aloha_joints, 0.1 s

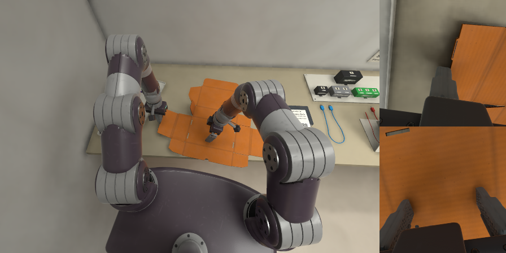R joints -20 41 50 67 41 21 -108, 432 3 18, 0 25 -97, 100 -1 0, 94. L joints 13 54 11 98 4 20 -16, 434 270 42, -6 -4 -100, 0 -100 4, 0. Torso joints 746. Base. Camera 4 16 824, 47 10 -88, 22 -98 0
[0.224, 0.950, 0.190, 1.719, 0.064, 0.348, -0.287, 0.00, -0.345, 0.713, 0.871, 1.177, 0.715, 0.375, -1.888, 1.00, 0.746, 0.000, 0.000, 0.000]

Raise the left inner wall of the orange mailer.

[0.260, 0.904, 0.194, 1.726, 0.358, 0.441, -0.591, 0.00, -0.347, 0.724, 0.888, 1.153, 0.744, 0.369, -1.916, 1.00, 0.745, 0.000, 0.000, 0.000]
